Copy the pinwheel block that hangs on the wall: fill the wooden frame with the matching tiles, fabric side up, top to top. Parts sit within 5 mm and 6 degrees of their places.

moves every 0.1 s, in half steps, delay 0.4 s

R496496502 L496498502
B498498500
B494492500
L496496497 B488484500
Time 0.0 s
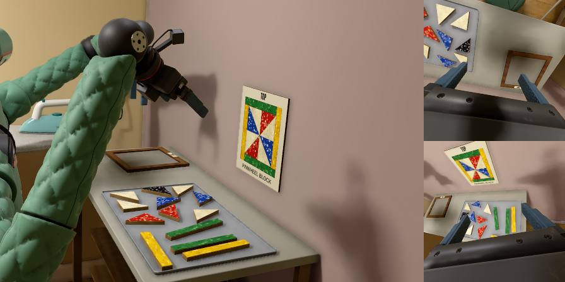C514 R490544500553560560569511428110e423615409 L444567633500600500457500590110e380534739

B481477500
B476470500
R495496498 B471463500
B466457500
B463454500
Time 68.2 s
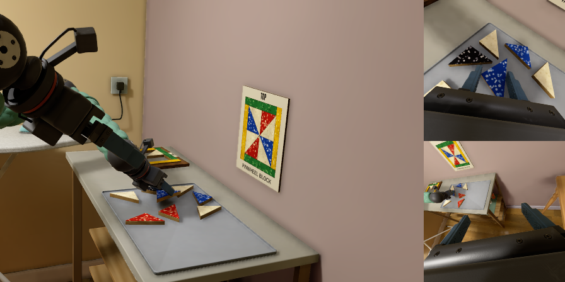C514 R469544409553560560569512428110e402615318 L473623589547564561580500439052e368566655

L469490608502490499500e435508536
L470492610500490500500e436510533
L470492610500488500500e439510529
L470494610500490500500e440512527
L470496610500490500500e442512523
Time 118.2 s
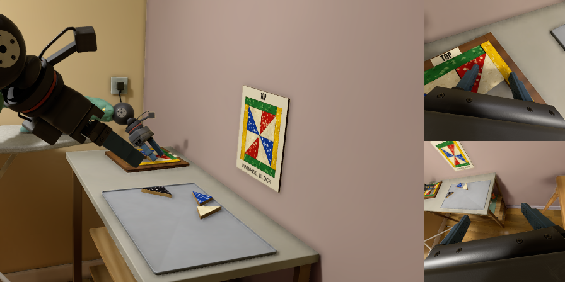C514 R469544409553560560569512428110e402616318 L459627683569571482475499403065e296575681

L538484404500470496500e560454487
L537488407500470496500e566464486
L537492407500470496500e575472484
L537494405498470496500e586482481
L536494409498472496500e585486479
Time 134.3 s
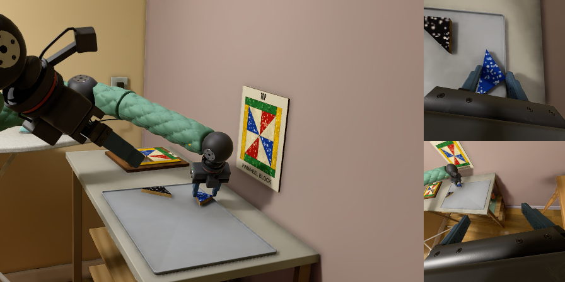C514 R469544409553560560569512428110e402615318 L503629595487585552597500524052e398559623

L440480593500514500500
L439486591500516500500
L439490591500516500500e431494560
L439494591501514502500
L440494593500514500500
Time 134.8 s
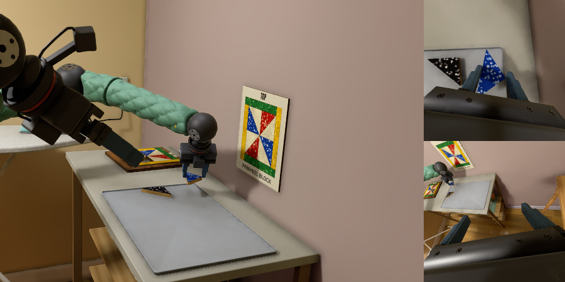C514 R469544409553560560569511428110e402615318 L491619613493585553599499513052e382553640

L441496590500514500500
L439500591500514500500
L439500591500514500500e424508545
L441502590500514500500e424508541
L441504590500514500500e423512539
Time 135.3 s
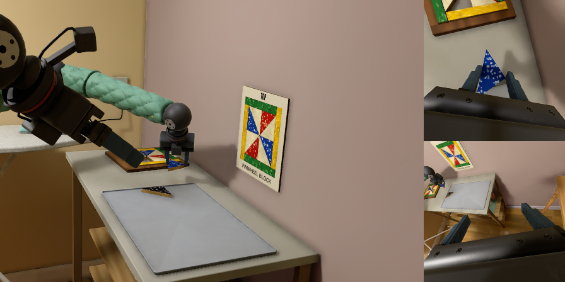C514 R469544409553560560569512428110e402616318 L476618638501585553600500499052e359552657

L441508590500514500500
L442510588500514500500
L448512580500514500500
L455514568500512500500
L463516553500508500500e460516515
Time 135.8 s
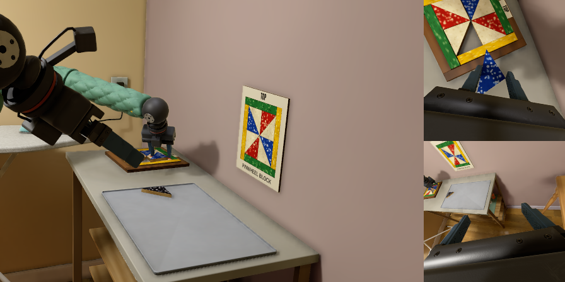C514 R469544409553560560569512428110e402616318 L460620663508585553599500485052e335555670

L476518534500506500500e479510508
L487512519
L493508508
L496502502
hold
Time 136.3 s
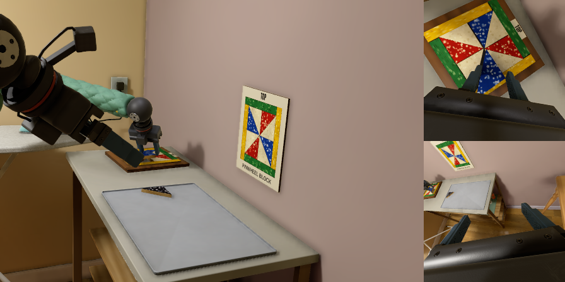C514 R469544409553560560569512428110e402616318 L450624679513585551597500475052e319560676

hold
L498502501
L498506501
L496510500
L496512500
L498510501
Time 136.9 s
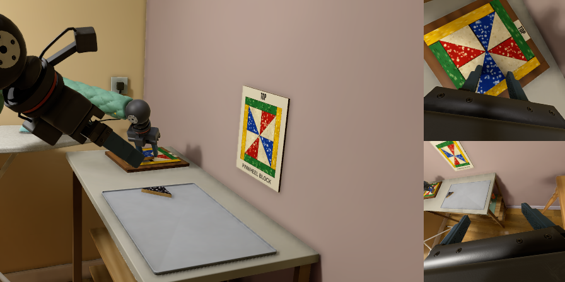C514 R469544409553560560569512428110e402616318 L449626680513585551597500475052e319560676

L498508501
hold
hold
L498498501
hold
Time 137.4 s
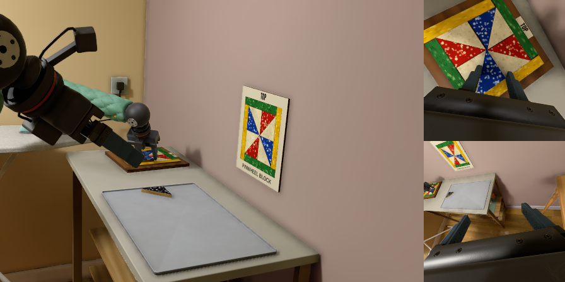C514 R469544409553560560569512428110e402616318 L449629680513585551597500475052e319562676

hold
hold
L496498500500500500528
hold
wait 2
L498490501
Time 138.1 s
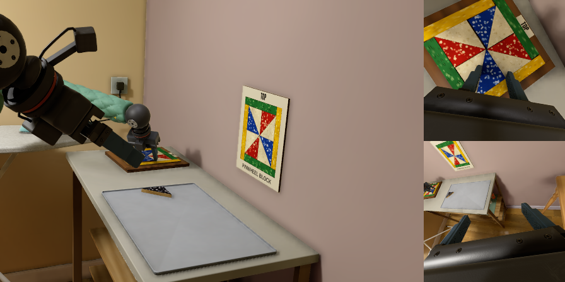C514 R469544409553560560569512428110e402616318 L449630680513585551597500475053e319562676

L498480501
L497460495502502499500
L493438486504506498500e496476495
L489428468505516497500e487472495
L484426448507524497500e477476498
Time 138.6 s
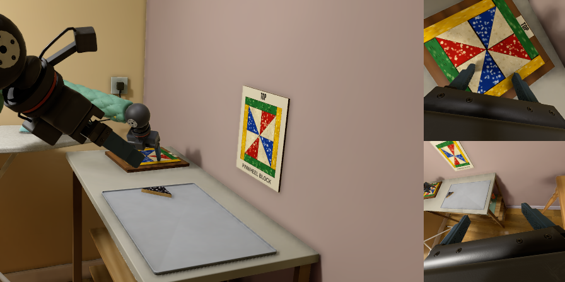C514 R469544409553560560569512428110e402616318 L449628680513585551597500475080e319561676

L481436436509530496500e473480500
L480446434511532495500e474488501
L481454432513532494500e472490502
L481460432510532493500
L481460432510532493500
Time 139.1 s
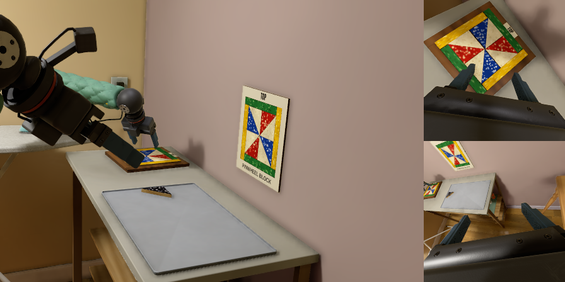C514 R469544409553560560569512428110e402616318 L446611670524581553591499459080e312555676

L479462433510532493500
L478464431509532491500
L479466433506530490500
L481468436506530490500e478496500
L482472444505528493500
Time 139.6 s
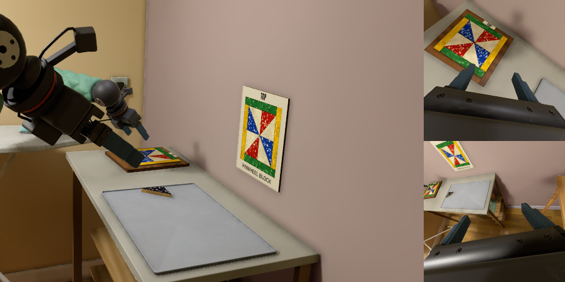C514 R469544409553560560569512428110e402616318 L441599650545573551574500433080e302554677

L486476451505524493500
L487484464504516494500
L491488477501510497500
L495492489499506498500
L496496495
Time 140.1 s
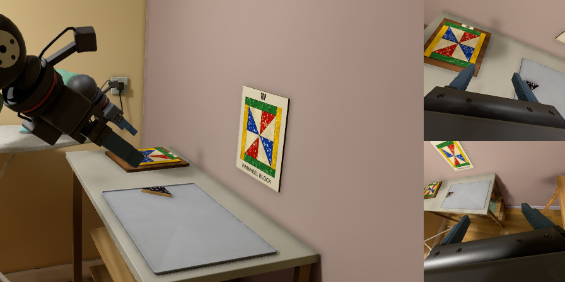C514 R469544409553560560569512428110e402616318 L437592634563566541555500416080e294554677

hold
hold
hold
hold
hold
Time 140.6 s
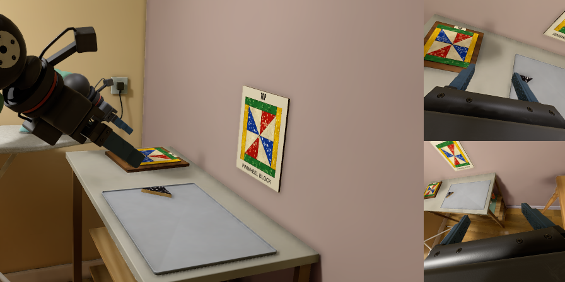C514 R469544409553560560569512428110e402616318 L436590630566564538550500413080e293554678

hold
hold
hold
hold
hold
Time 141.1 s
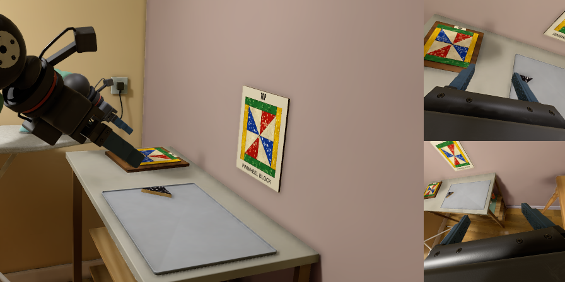C514 R469544409553560560569512428110e402616318 L436590630566564538550500414080e293554678

hold
hold
hold
hold
hold
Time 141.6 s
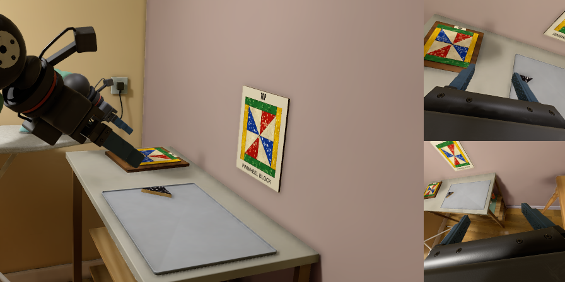C514 R469544409553560560569512428110e402616318 L436590630566564538550500414080e293554678

done
